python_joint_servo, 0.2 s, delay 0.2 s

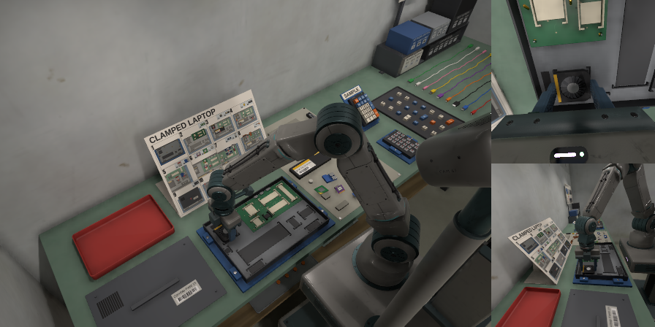R joints -35 28 11 108 -8 44 137, 409 331 39, 0 0 -100, -100 -5 0, 57. Torso joints 440. Base. Camera -131 597 986, 58 -37 -73, -56 -83 -2
arm.servo_j([-0.603, 0.486, 0.197, 1.891, -0.133, 0.774, 2.392])
arm.gripper.move(0.057)
torso.move(0.440)
base.move(0.000, 0.000, 0.000)

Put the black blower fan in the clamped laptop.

arm.servo_j([-0.596, 0.487, 0.202, 1.883, -0.125, 0.787, 2.384])
arm.gripper.move(0.072)
